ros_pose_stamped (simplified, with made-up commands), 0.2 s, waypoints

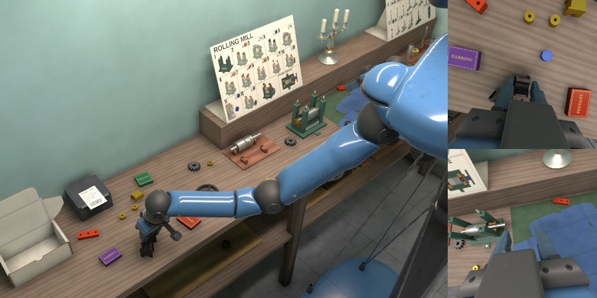R 507 -310 176, 68 0 -73, 1 -100 0, 50. L 483 698 39, 34 3 -94, 9 -100 0, 36. Base. Camera -368 1095 1224, 57 -47 -67, -63 -78 1
right_pose: {position: {x: 0.5069, y: -0.3100, z: 0.1764}, orientation: {x: -0.930, y: -0.003, z: -0.367, w: 0.001}}
right_gripper: {position: 0.0504}
left_pose: {position: {x: 0.4827, y: 0.6980, z: 0.0389}, orientation: {x: -0.984, y: -0.042, z: -0.171, w: 0.007}}
left_gripper: {position: 0.0364}
base: {forward: 0.0000, left: 0.0000, turn_left: 0.000}

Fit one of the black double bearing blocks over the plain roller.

right_pose: {position: {x: 0.5069, y: -0.3102, z: 0.1763}, orientation: {x: -0.930, y: -0.003, z: -0.367, w: 0.001}}
left_pose: {position: {x: 0.4826, y: 0.6981, z: 0.0391}, orientation: {x: -0.984, y: -0.043, z: -0.171, w: 0.007}}
left_gripper: {position: 0.0004}
base: {forward: 0.0000, left: -0.0001, turn_left: 0.000}
